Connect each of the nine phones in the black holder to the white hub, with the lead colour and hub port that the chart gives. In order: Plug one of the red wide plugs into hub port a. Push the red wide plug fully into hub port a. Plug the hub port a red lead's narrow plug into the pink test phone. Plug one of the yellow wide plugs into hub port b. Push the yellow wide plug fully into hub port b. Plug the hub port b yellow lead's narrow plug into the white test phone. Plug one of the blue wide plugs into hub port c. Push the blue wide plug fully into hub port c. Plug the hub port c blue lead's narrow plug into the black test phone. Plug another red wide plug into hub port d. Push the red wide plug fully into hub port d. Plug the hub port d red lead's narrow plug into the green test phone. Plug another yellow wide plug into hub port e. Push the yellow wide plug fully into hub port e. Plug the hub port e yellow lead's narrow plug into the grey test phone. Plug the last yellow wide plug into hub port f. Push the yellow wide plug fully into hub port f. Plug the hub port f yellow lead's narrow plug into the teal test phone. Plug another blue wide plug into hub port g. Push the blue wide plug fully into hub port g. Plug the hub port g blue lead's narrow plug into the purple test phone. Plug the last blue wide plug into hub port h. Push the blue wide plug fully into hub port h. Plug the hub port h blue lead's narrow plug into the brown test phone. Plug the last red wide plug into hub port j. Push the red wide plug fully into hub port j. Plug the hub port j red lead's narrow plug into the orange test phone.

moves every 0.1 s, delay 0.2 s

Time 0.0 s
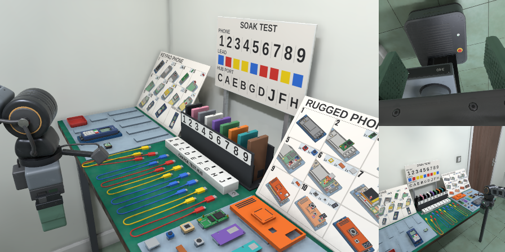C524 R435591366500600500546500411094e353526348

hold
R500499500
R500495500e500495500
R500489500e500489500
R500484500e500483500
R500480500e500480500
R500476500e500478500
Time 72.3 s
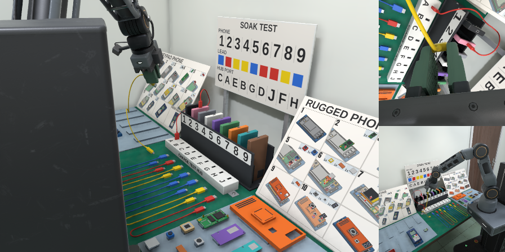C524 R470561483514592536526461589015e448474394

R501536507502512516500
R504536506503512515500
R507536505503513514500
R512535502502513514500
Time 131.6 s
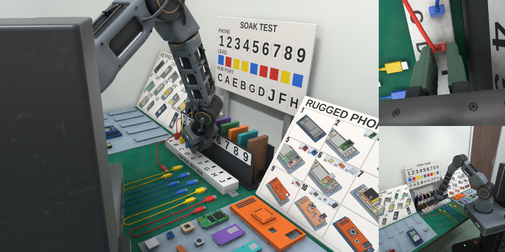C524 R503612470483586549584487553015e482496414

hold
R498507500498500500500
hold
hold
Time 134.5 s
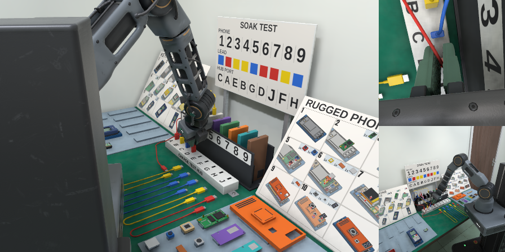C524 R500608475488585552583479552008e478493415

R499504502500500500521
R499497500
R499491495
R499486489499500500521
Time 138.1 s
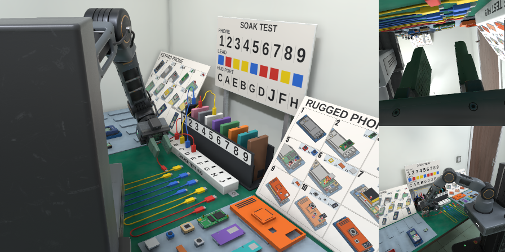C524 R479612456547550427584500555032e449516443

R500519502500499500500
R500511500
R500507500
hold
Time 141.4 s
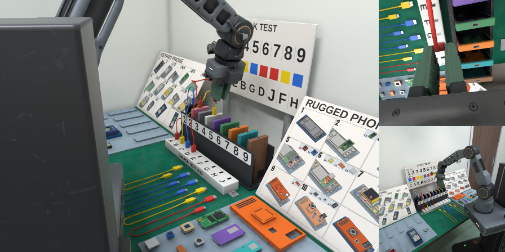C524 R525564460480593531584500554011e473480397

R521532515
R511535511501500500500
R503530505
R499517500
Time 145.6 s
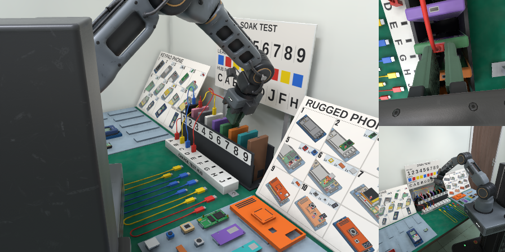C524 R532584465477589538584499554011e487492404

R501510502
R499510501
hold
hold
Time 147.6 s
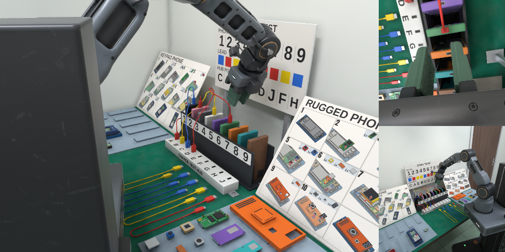C524 R532560459479591536584498555030e478482397

R491478493495492483500
R488481493495492483500
R486483492495492483500
R484485492495492482500
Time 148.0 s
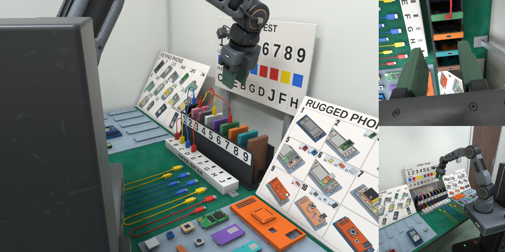C524 R529551456495595530576485563038e467475391

R482488492494492482500
R479490492494492483500
R476492492494492483500
R475495491494492483500
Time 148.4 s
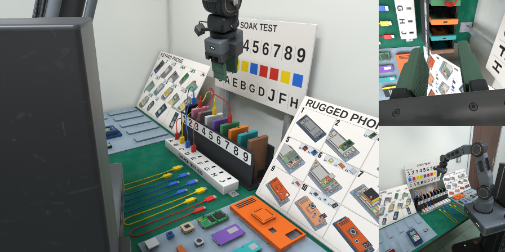C524 R522545453517596523562471573038e454469384

R474498491494492483500
R474501492493492483500
R474503494493492484500
R476506495493491484500
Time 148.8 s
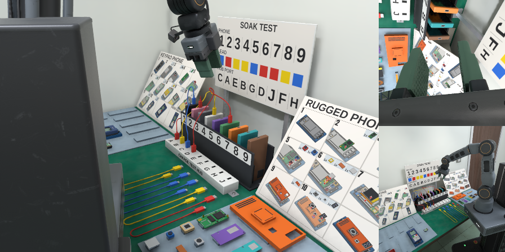C524 R511543449538590519545464582038e443467375

R478510496493491484500
R479514497493491484500
R480518500493490484500
R482522501492490485500
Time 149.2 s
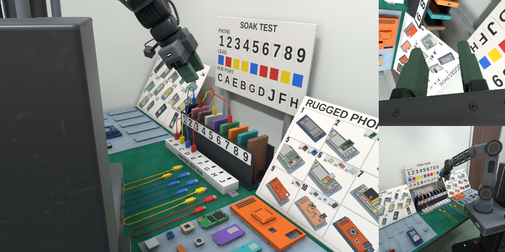C524 R500547447559579517522464591038e440467371

R485528503492490485500
R488533506492489485500
R490541509492488486500
R493547511493488487500
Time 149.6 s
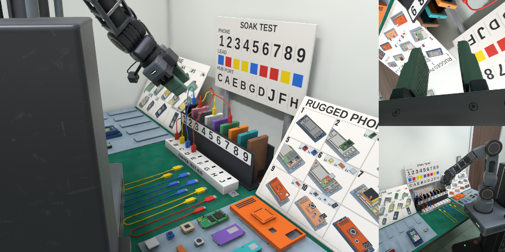C524 R493558448573566519501472596038e442467378

R495551512493487488500
R496551513493486488500
R497551512494485489500
R499550511494484490500
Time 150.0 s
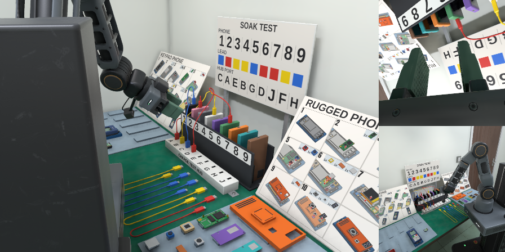C524 R491579452580554526478485596038e445475404

R500548510495483490500
R501543509496483491500
R502533506497486493500
R502522504498490495500
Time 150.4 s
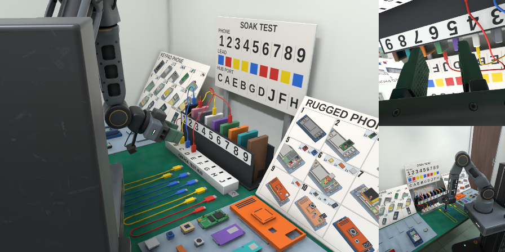C524 R490597456579546540457495590038e450492427

R501511502499494498500
hold
hold
hold
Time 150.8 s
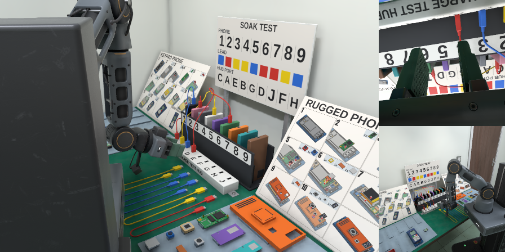C524 R490605458576543549446500584038e453499432

hold
R498520498498500503488
R495538497496499506500
R495537498497499505500
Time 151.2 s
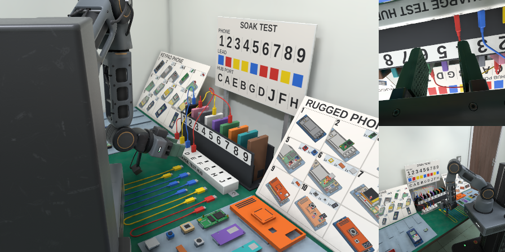C524 R490610457575546548446500584038e453501434

R498523499499500503500
R499513500
R500507500
R500503500
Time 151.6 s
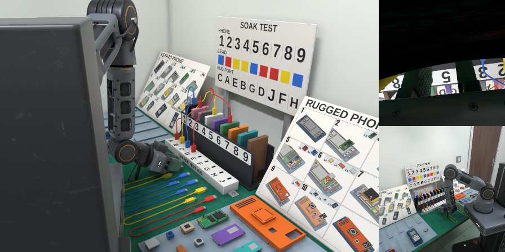C524 R489619457573550547446500584026e454510439

hold
hold
R500502500499500501474
hold
hold
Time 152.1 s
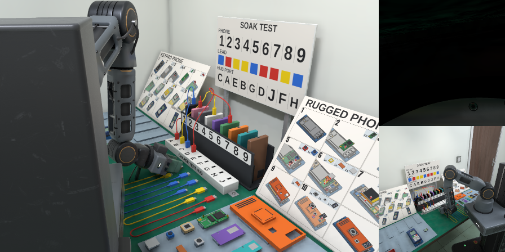C524 R489620457573550547446500584026e454510439

hold
hold
hold
hold
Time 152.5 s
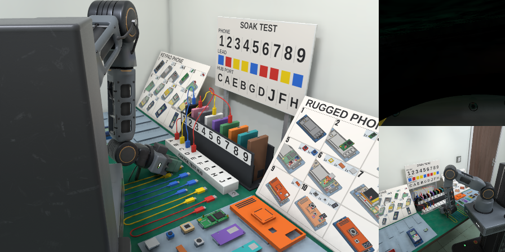C524 R489620457573550547446500584015e454510439

hold
R500488501499504507500
R500475502498509514500
R501467501498511516500
R501469501498512516500
R502473501498512516500
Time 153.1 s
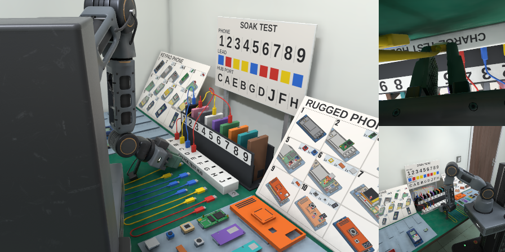C524 R489613457570560540453496588015e453496430

R502476502498513516500
R503479502498513515500
R504481502499513515500
R505483502500514515500
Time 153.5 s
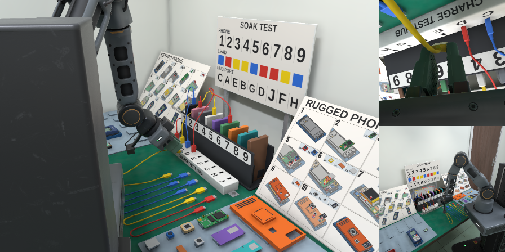C524 R490602458560576526471490595015e453483417

R505486501500514515500
R505489501500514514500
R506491502501514514500
R506494502502514514500
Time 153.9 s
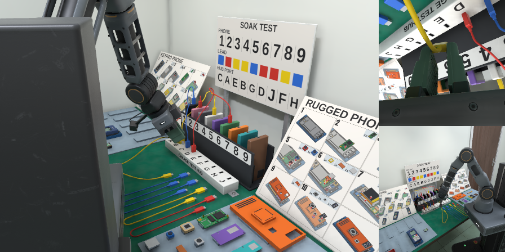C524 R492595458547587515493486599015e454479409

R506496502503515514500
R507498501504515513500
R507500501505515513500
R507502501505514513500
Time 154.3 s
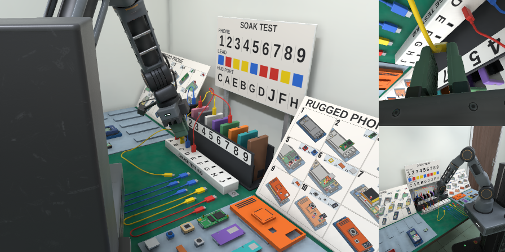C524 R494593459531595510517484597015e458479407

R508503501506514513500
R508505500507514512500
R509507501508514512500
R508508501508513512500
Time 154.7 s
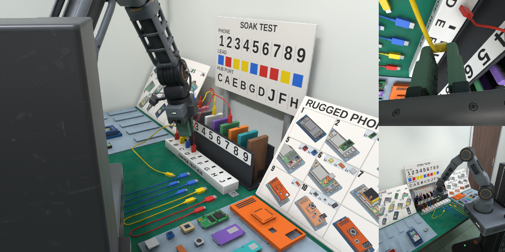C524 R498594460514598514543482589015e463480407

R508509501509513513500
R509510501510513513500
R509511501510513512500
R508511501510512512500
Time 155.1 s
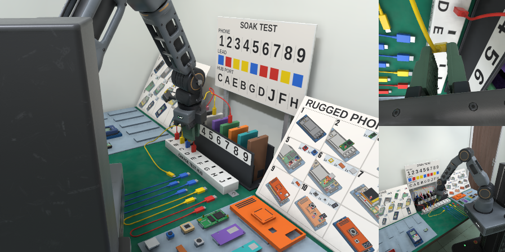C524 R502598460499597525562481576015e470483407

R508512501510512512500
R508513501511511513500
R508513501511510512500
R508513502508508509500
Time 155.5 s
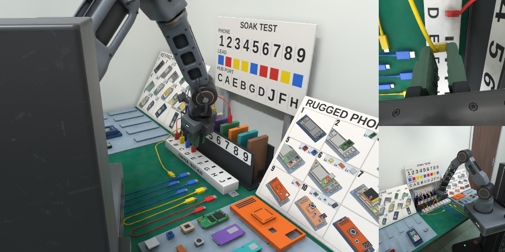C524 R505603461487591539577484561015e478488407

R507513502505505506500
R504509502
hold
hold
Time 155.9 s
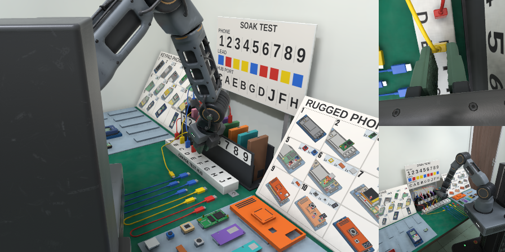C524 R508608462482586548583488554015e484493408

hold
R500503500
R501507500
R501507500
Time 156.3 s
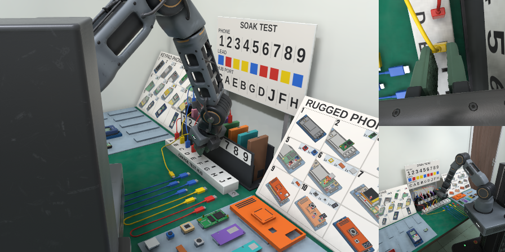C524 R508609462482586548583487554015e484493409

R500506500
R499504500
R498503501
R499504500
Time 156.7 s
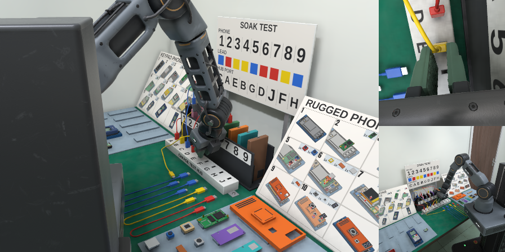C524 R508611462482586548583487554015e485495410

R499506500
R499508500500500500500
R499508499
hold
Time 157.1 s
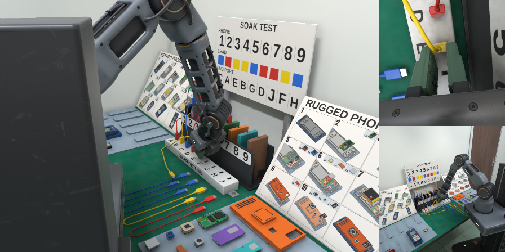C524 R508612462483586549583487554015e486496410

hold
R498504500
R498502500498500500510
R498502500498500500508
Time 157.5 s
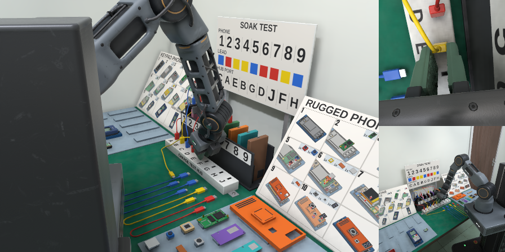C524 R508612462482585549583486554015e486496410

hold
hold
R500498501500500500500
R496490506503500497500
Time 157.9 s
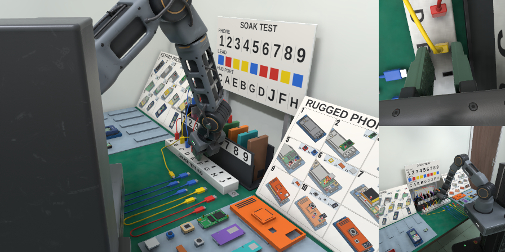C524 R508613462482586548583487554023e486496410

R492482512505500493500
R492481513
R494486510501500498486
R497494505
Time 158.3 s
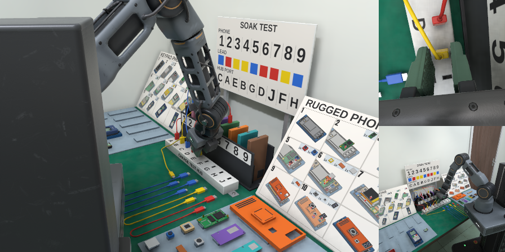C524 R505607465488585552582479553023e481491410

R500499502
R502502500
R503503501
R502504501
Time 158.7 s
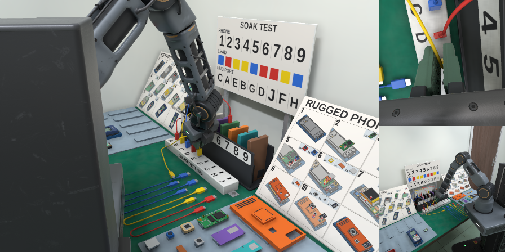C524 R505605467488585552582479553008e480491410

R501506501
R501508501
R501511502
R501512502
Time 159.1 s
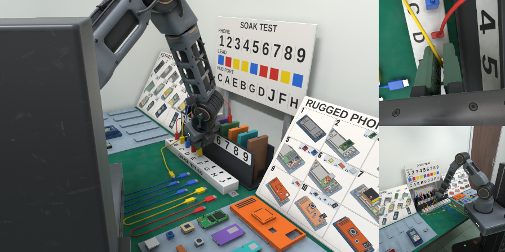C524 R505606467488585552582479553008e481492410

R500510502
R500511502
hold
hold
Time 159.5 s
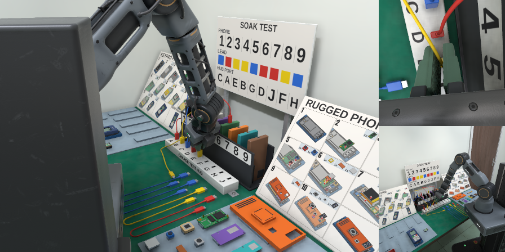C524 R505608467488584552582479553008e481493411

hold
R499504502500500500521
R499497500
R499490495
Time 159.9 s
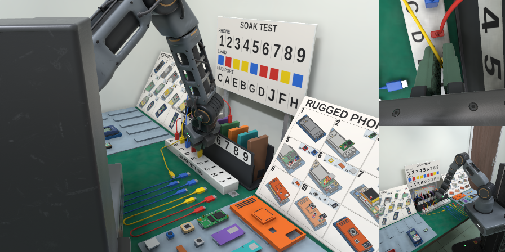C524 R505608467488585552582479553008e481492411

R498486489499500500518
R496487486493501499500
R494490488488502498500
R492492490485502497500
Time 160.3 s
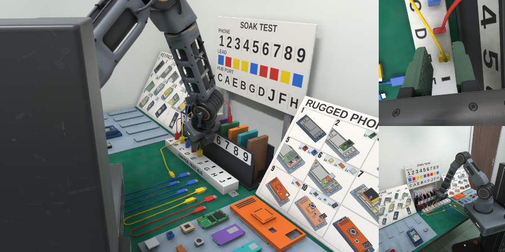C524 R505604464488586550582480553032e478488407

R493493490485502497500
R493495491486502497500
R492495491485501497500
R491495490484501497500
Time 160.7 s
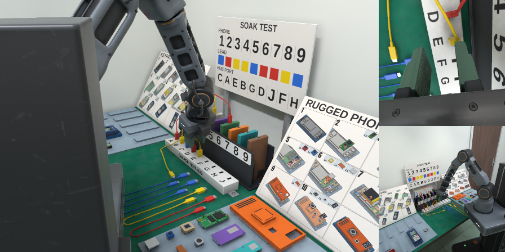C524 R502600459493594532583487554032e472484407

R492496490484501496500
R492497490483502495500
R491497490481502495500
R490498490481501494500
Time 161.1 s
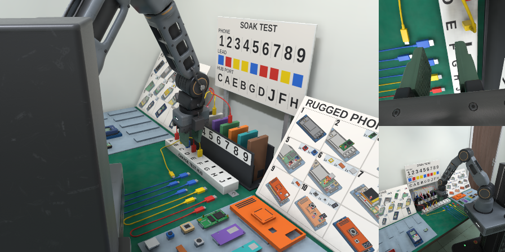C524 R498598455500600507584496555032e467482408

R490499491481501493500
R491500492481501493500
R491502492482501493500
R491503493482501492500
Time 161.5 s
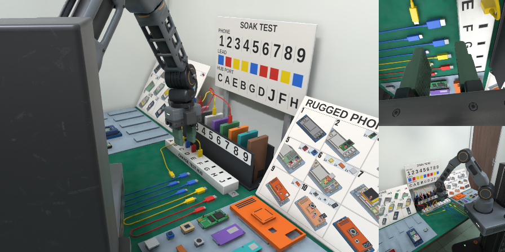C524 R494597451510597480584502554032e463484413

R490504494482501492500
R491505495483501491500
R492506495483501491500
R492507496483501491500
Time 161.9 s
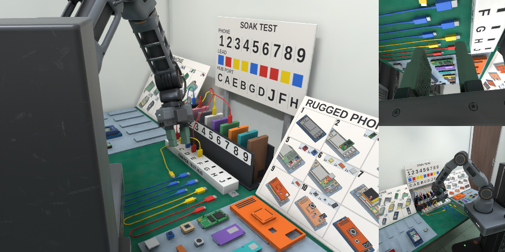C524 R491599448519589459585505552032e460489421

R493508497483501490500
R494510498484502489500
R494510498484502489500
R495511499484502490500
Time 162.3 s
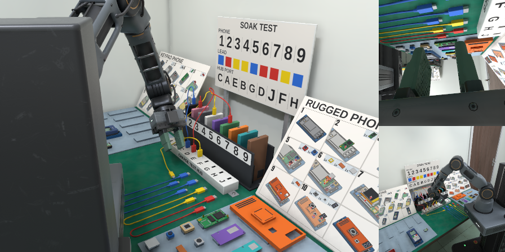C524 R488602447531573439587505549032e458498431

R496512500485502490500
R497511500488502491500
R498508500491501493500
hold
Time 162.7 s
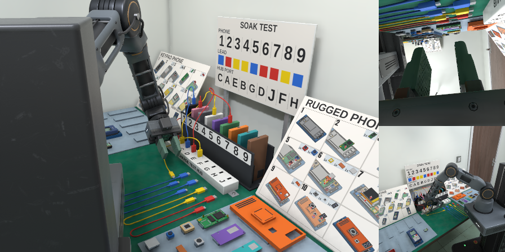C524 R486606447538552424589501546032e456511439

hold
R500500500500500500500
hold
R500503501500501500491
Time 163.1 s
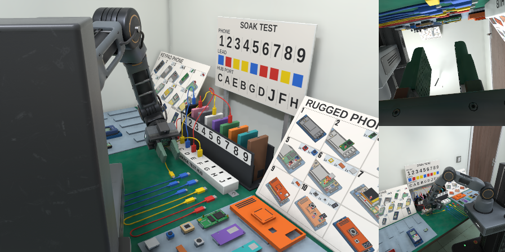C524 R485608447540546421589500545032e456514441

R500517502500502500500
R500530503500503500500
R500529503
R500520501500501500500
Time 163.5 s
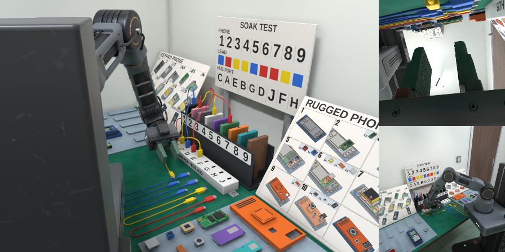C524 R485612447539545420590500543023e457520443

R500511500
R500506500
R500503500
R500503500501500500477
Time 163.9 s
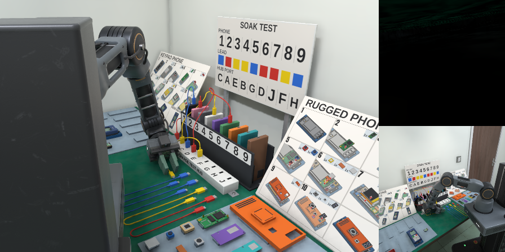C524 R485619448537545419591500542023e457525444

hold
hold
hold
hold
R502503501501500500500
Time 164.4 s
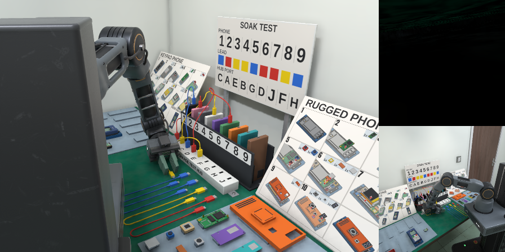C524 R485619447537545419591500542020e457525444

hold
hold
hold
hold
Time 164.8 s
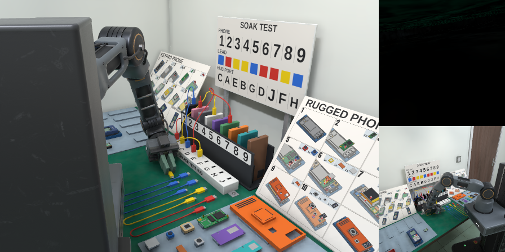C524 R485619447537545419591500541011e457525444

R502482501505499502500
R502460501509499504500
R501446500513499507500
R499446500515499508500
R499447502517499509500
